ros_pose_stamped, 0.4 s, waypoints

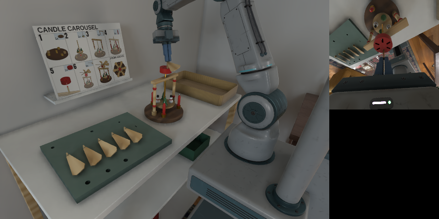R 502 -95 296, -33 20 -92, -50 -87 0, 3. Base. Camera -23 599 504, 53 -70 -48, -78 -62 4
pose: {position: {x: 0.5016, y: -0.0953, z: 0.2963}, orientation: {x: -0.947, y: 0.254, z: 0.190, w: 0.052}}
gripper: {position: 0.0028}
base: {forward: 0.0000, left: 0.0000, turn_left: 0.000}

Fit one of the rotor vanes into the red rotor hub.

pose: {position: {x: 0.5028, y: -0.0969, z: 0.2863}, orientation: {x: -0.947, y: 0.255, z: 0.192, w: 0.048}}
gripper: {position: 0.0000}
